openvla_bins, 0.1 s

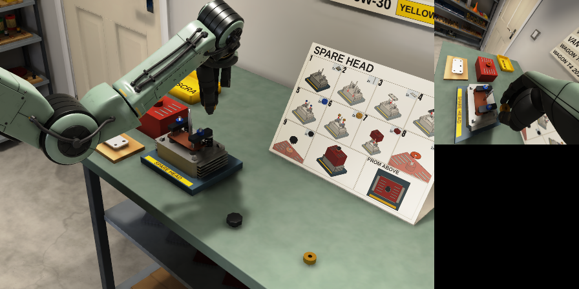R -17 -94 1242, 0 85 53, -2 -53 85, 16, tips 19 38 148, 30 73 149, 8 74 149, -14 52 67. Base. Camera 785, 0 -85 -53

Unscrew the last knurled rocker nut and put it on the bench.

141 136 118 127 137 133 3 128 128 128 128 129 129 128 128 128 128 128 128 128 128 128
